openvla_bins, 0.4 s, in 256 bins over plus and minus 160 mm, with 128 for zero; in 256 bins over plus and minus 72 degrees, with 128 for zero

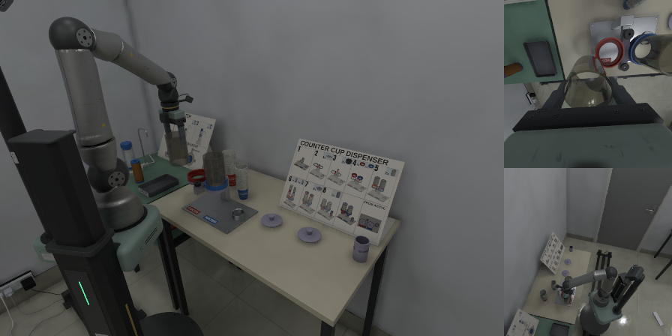R -307 -118 1173, 4 90 44, 75 26 -60, 81. Base. Camera 700, -5 -90 -44

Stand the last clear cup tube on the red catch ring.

182 147 119 128 128 128 164 128 128 128
